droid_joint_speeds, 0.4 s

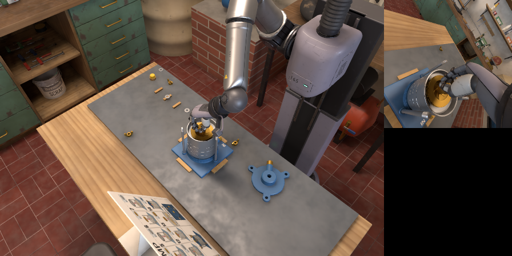R joints 143 5 30 103 -64 -72 134, 484 -118 1020, 1 -1 -100, 26 -97 1, 3, tips 17 36 102, 20 49 105, 6 55 105, -8 34 51. Torso joints 785. Base. Camera 883 306 1755, -41 -47 -78, -74 68 -3

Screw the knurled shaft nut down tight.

[0.00, 0.01, -0.01, -0.01, 0.00, 0.00, 0.00, 0.86, -0.001, -0.003, 0.002, 0.000, 0.008, 0.004, 0.000, 0.001, 0.003, 0.000, 0.000, 0.008, 0.000, 0.000, 0.000, 0.000]
